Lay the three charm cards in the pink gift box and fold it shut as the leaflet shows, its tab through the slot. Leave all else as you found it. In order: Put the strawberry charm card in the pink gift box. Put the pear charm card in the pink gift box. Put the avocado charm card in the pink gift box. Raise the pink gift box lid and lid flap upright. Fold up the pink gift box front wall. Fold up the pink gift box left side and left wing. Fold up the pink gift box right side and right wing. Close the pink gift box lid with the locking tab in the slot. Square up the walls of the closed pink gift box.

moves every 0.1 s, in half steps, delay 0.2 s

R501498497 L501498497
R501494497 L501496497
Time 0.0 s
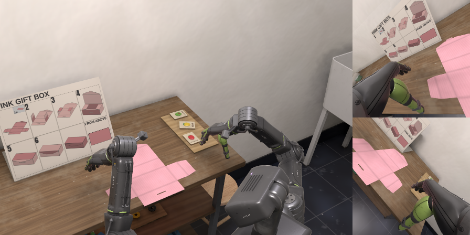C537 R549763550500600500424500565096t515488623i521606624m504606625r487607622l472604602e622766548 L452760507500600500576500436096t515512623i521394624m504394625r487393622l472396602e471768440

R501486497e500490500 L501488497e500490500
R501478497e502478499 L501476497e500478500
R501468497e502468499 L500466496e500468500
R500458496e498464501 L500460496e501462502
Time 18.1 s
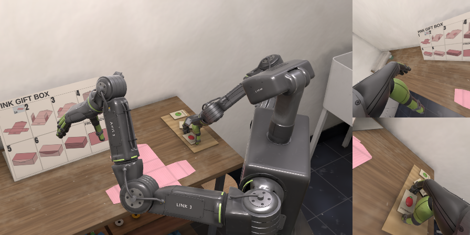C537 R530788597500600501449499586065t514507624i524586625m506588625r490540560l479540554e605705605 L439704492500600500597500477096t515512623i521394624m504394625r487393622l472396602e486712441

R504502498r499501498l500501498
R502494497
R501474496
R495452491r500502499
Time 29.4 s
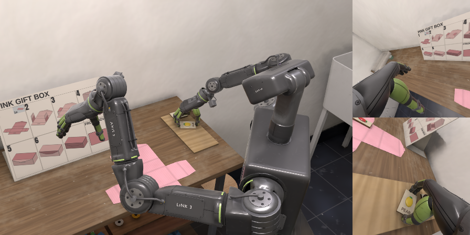C537 R526788620500600500400500495065t514506625i524586625m506587625r490540562l479539557e612702603 L439704492500600500597500477096t515512623i521394624m504394625r487393622l472396602e486712441

hold
Rr500501497l500500498
R501506496
R501500496l500501498
R501490496
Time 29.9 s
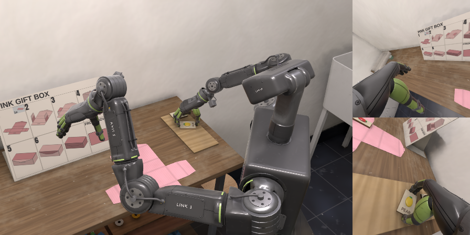C537 R526788620499600500400499495065t515506624i524586625m506587625r490540558l479540554e612702603 L439704492500600500597500477096t515512623i521394624m504394625r487393622l472396602e486712441

R499470494r499501499l500501499
R497452485500504500500
R490448461500514500500
R483458441500522500500r500502499l500501499
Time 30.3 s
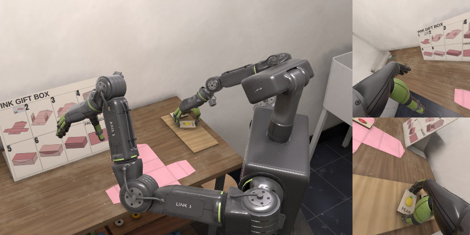C537 R525786620500600500400500495065t514507624i524586626m506588625r490541557l478541552e613701603 L439704492500600500597500477096t515512623i521394624m504394625r487393622l472396602e486712441

R479474430501526498500
R476488427501528498500
R474494423500530500500
R473494415498534499500
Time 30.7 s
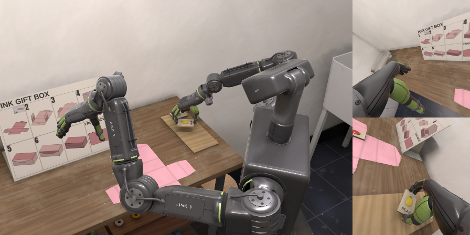C537 R522777609500600500400500510065t514507624i524586626m506588625r490543556l478542551e616698602 L439704492500600500597500477096t515512623i521394624m504394625r487393622l472396602e486712441

R471492405500538500500
R468492400500540500500
R466492398500542500500
R466492398500542500500e376554508
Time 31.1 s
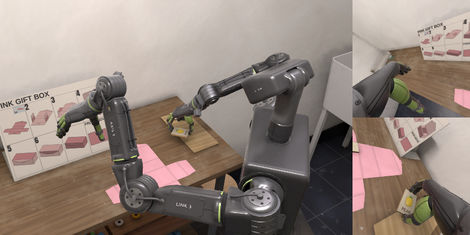C537 R517777593501600500405501531065t514507624i524586626m506588625r490543556l478542551e609703604 L439704492500600500597500477096t515512623i521394624m504394625r487393622l472396602e486712441

R466494398500542500500e360560496
R468498400501540498500e351566478
R472510401500540497500e350564460
R473520406500538497500t504525497i497482498m501494499e363562444
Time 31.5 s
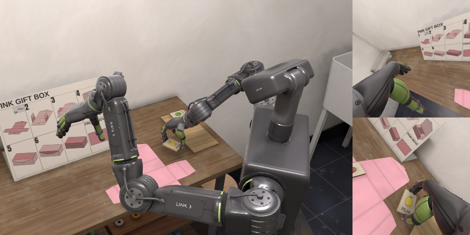C537 R508775568500600500421500562065t514507624i524586626m506588625r490543556l478542551e583715606 L439704492500600500597500477096t515512623i521394624m504394625r487393622l472396602e486712441

R475524419500532497500
R483520441500524497500
R493514464500514497500e453516465
R498506483e477498487
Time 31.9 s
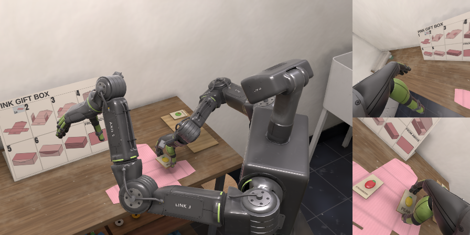C537 R502778549501600500439501579065t515507624i523586625m507587625r490543556l478542551e554729594 L439704492500600500597500477096t515512623i521394624m504394625r487393622l472396602e486712441

hold
R501498498500500500500
hold
R501500498
